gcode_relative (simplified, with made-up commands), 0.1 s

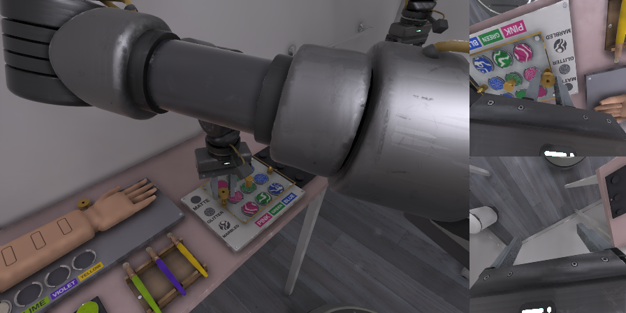R 505 -279 229, 0 0 -100, 0 100 0, 110. L 421 311 58, 0 -1 -100, 20 98 0, 27. Base. Camera 20 497 521, 69 -37 -63, -45 -89 2

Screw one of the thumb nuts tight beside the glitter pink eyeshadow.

T2 G91 G1 X0.0 Y-0.1 Z-2.5 A0.4 B0.3 C0.0 S18.9
